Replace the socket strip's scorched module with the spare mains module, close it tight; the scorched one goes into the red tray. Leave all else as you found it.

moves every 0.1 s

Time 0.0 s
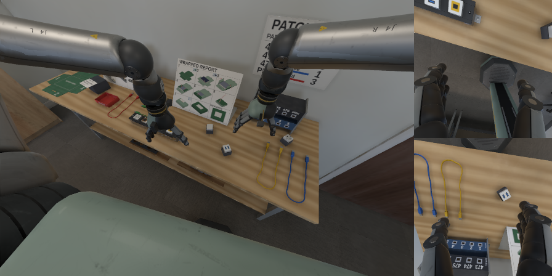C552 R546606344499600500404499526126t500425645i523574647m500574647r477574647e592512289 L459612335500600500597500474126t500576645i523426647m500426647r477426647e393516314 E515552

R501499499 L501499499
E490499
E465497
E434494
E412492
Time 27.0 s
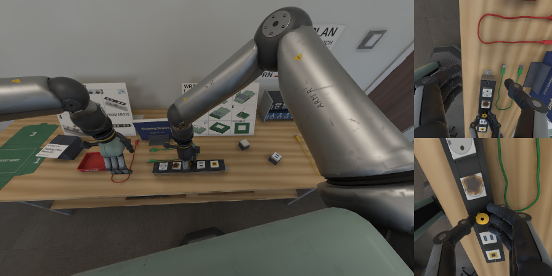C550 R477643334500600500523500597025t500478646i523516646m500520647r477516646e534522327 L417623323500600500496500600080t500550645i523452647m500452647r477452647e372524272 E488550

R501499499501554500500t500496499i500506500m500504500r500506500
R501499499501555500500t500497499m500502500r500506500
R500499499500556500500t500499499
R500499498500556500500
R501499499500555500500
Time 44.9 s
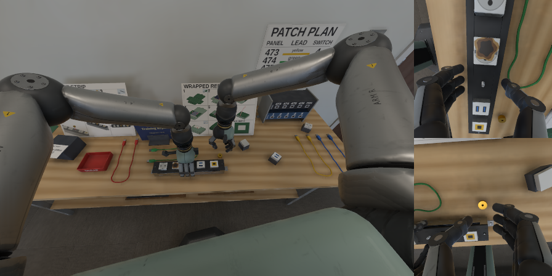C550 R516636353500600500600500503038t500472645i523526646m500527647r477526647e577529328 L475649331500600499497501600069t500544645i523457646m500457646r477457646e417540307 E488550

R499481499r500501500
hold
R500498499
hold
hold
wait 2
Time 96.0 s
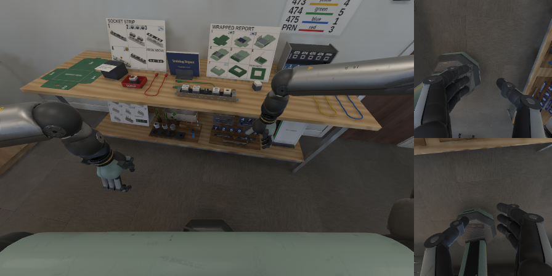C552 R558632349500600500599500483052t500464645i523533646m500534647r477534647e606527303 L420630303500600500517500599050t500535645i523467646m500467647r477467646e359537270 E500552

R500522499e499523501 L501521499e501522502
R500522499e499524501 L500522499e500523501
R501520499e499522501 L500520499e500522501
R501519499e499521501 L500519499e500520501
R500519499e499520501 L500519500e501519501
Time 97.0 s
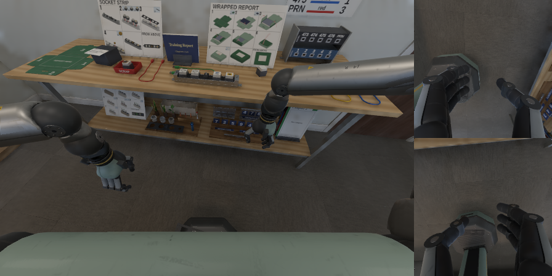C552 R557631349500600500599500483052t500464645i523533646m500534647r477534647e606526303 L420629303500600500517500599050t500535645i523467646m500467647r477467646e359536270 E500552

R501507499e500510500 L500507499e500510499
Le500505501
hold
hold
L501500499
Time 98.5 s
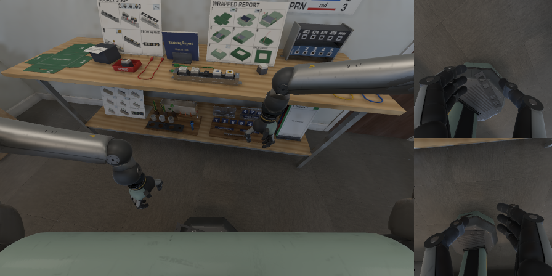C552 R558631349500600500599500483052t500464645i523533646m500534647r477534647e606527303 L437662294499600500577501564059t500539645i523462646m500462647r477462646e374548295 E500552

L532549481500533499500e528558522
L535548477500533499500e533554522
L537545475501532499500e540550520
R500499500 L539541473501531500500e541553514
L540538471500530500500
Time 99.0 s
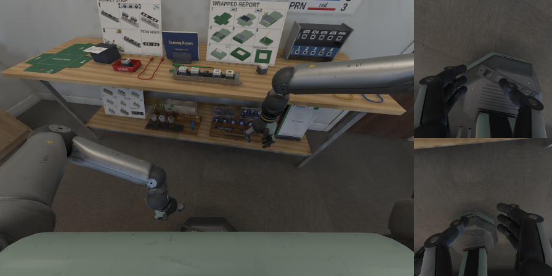C552 R557631349500600500599500483052t500464645i523533646m500534647r477534647e606526303 L457686281499600500600501509059t500539645i523462646m500462647r477462646e393577307 E500552

L537534472500527499500
L532528476501523499500
L525522480501519500500
L517514487500512500500
L509508493500507500500
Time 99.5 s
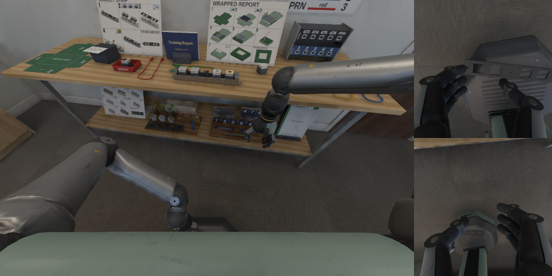C552 R557631349499600500599501483052t500464645i523533646m500534647r477534647e606526303 L470699271500600500597500475059t500539645i523462646m500462647r477462646e414593309 E500552

L503503497
L501501499
hold
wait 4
L499500500
hold
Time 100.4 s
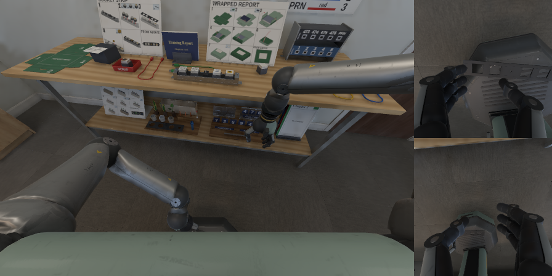C552 R557631349499600500599501483052t500464645i523533646m500534647r477534647e606526303 L471700271500600500596500473059t500539645i523462646m500462647r477462646e415594309 E500552

hold
L499498500t500499500
L495493504500496499500t500498499i500501500m500501500r500501500
L490487510500491499500t500491499i500504500m500504500r500504500
L481477519500483500500t500499500i500501500m500501500r500501500
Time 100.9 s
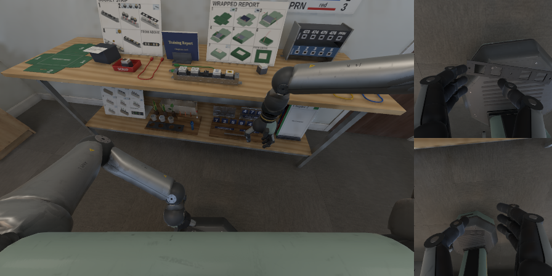C552 R557631349499600500599501483052t500464645i523533646m500534647r477534647e606526303 L468696274500600500598500482053t500535644i523464646m500464647r477464646e411592309 E500552

L473467526500476500500i500501500m500501500r500501500
L469461531500473500500
L468459533500471500500
L468459533500470500500
L468459533500470500500e461459483
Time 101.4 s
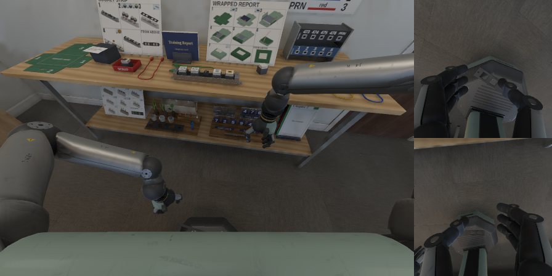C552 R557631349499600500599501483052t500464645i523533646m500534647r477534647e606527303 L451675291501600500594499534055t500537645i523464646m500464647r477464646e388573305 E500552

L467459533499470500500e464460479
L467459533499469500500e468464476
L466459532500468500500
L467459531500467500500
L467459531499466500500
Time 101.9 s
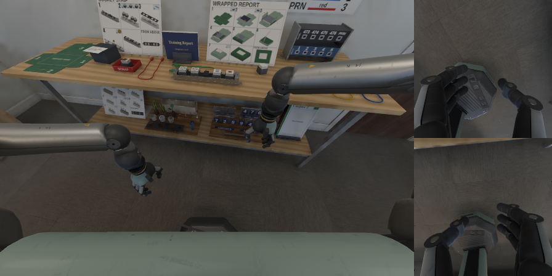C552 R557631349500600500599500483052t500464645i523533646m500534647r477534647e606527303 L434653309501600500558499582055t500537645i523464646m500464647r477464646e370554291 E500552

L466459532499466501500e485474479
L467461531500467501500e491472484
L469462529500468500500e493472485
L473468524500473500500e496477489
L478474520500478501500e500480495
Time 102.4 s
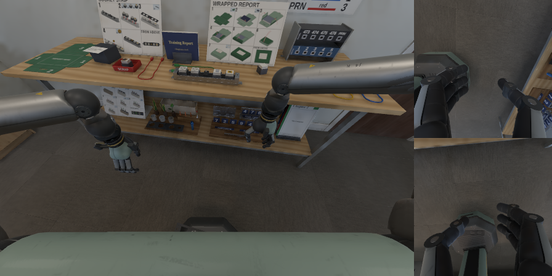C552 R558631349500600500599500483052t500464645i523533646m500534647r477534647e606526303 L417634324501600500504500600055t500537645i523464646m500464647r477464646e364540281 E500552

L485482513500485501500e501487498
L492489507500492500500
L496495503500496500500
hold
hold
hold
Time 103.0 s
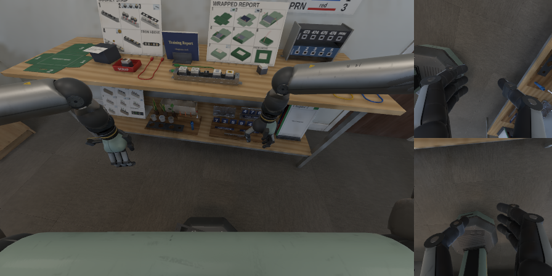C552 R558631349500600500599500483052t500464645i523533646m500534647r477534647e606527303 L414630328501600500492500600055t500537645i523464646m500464647r477464646e364537279 E500552

hold
hold
L501499499
hold
L501499499
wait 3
R500497499 L500497499
R500493499e499494501 L500492499e501492502
R501487499e499488501 L501487499e502486503
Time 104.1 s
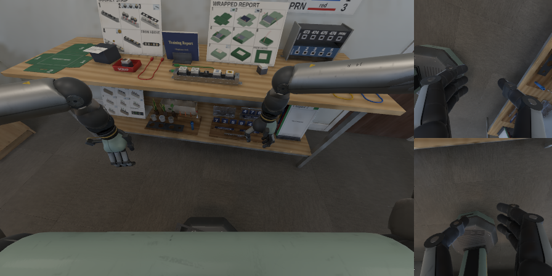C552 R557631349500600500599500483052t500464645i523533646m500534647r477534647e606526303 L414630327501600500492500600055t500537645i523464646m500464647r477464646e364537279 E500552

R501483499e499484501 L501483499e502482503
R501479499e499481501 L500479499e501481502
R500475499e499478501 L500474500e501478501
R500472499e499477500 L500472499e501477501
R500476499e499479500 L500476499e501478502
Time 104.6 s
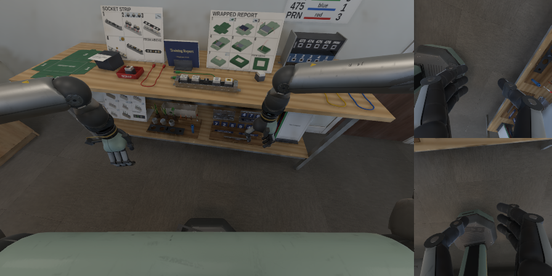C552 R558629349500600500599500483052t500464645i523533646m500534647r477534647e606526303 L414629327501600500492500600055t500537645i523464646m500464647r477464646e364536279 E500552

R500478500e499480501 L501478499e501479502
R500480499e498480502 L501479499e502480503
R500478499e499479501 L500478499e501479503
R501476499e499477501 L500476499e501477502
R501476499e499478501 L500476499e501477502
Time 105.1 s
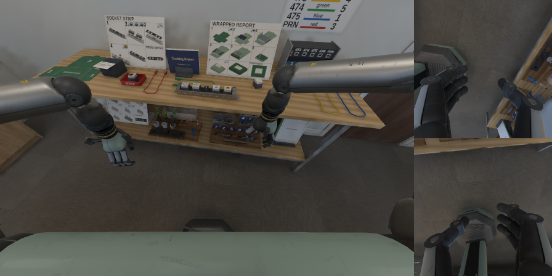C552 R558629349500600500599500483052t500464645i523533646m500534647r477534647e606526302 L414629327501600500492500600055t500537645i523464646m500464647r477464646e364537279 E500552

R500476499e498478501 L500476499e502477502
R500479499e498480501 L500478499e502479502
R500480499e499481501 L501480499e502481503
R501479499e499481501 L501479499e501480503
R501479500e499480502 L500479499e501479503
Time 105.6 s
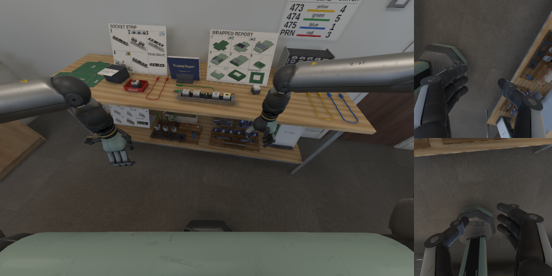C552 R558629349500600500599500483052t500464645i523533646m500534647r477534647e606526302 L414628327501600500492500600055t500537645i523464646m500464647r477464646e364536279 E500552

R500478499e498479502 L500477499e501477502
R500476499e498477501 L500476499e502477502
R500477499e499479501 L501478499e502479503
R501479499e499480501 L501479499e502479503
R501479499e499480501 L500479500e502478503
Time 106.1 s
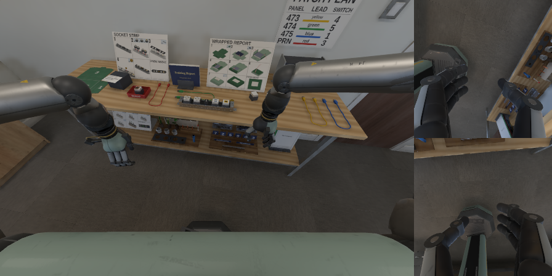C552 R558629349500600500599500483052t500464645i523533646m500534647r477534647e606526302 L414628327501600500492500600055t500537645i523464646m500464647r477464646e364536279 E500552

R500479499e498480502 L500479499e501479502
R500479499e498479502 L500478499e501479502
R500480499e498480502 L501479499e501479503
R501483499e498482502 L501483499e502480504
R501488499e498487502 L501488499e502485503
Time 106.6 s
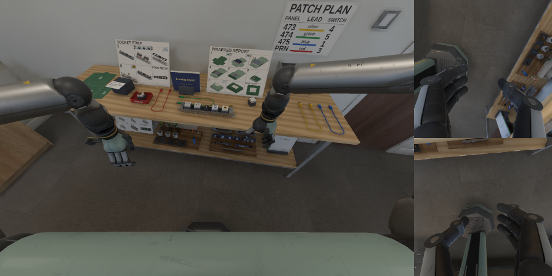C552 R558630349500600500599500483052t500464645i523533646m500534647r477534647e606526303 L414630327501600500492500600055t500537645i523464646m500464647r477464646e364537279 E500552

R501494499 L500494499
hold
L500498499
hold
hold
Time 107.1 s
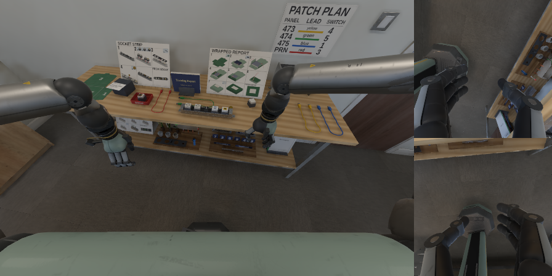C552 R558630349500600500599500483052t500464645i523533646m500534647r477534647e606526303 L414630327501600500492500600055t500537645i523464646m500464647r477464646e364537279 E500552

hold
R500499499 B502500500
B507500500
B514500500
B522500501
B529500501
